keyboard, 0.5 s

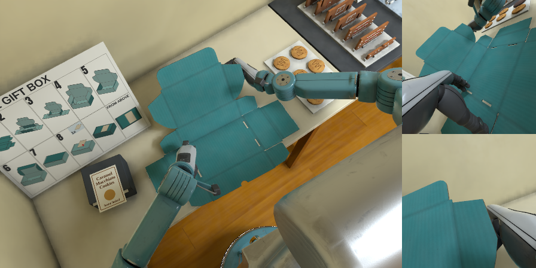R -4 842 573, -90 43 -12, -16 -6 98, 3, tips 17 21 107, 20 35 72, 6 44 74. L -83 863 283, 0 100 0, 4 0 -100, 89, tips 15 5 125, 21 -99 125, 4 -100 125. Base. Camera 900, -6 91 41, 100 6 0

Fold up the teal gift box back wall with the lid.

L> a81 f19 s23 q14
